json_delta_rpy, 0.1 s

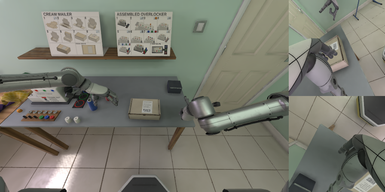R 528 -254 944, 91 -7 -41, -41 3 -91, 72, tips 9 -10 133, 16 110 135, 7 47 80, -11 44 71. L 526 234 973, 0 0 -100, -13 99 0, 104, tips 9 10 133, 25 -113 135, 7 -113 135, -12 -113 131. Base. Head 0 46. Camera 136 0 1450, 69 0 -72, 0 -100 0

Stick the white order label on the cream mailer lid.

{"done": true}
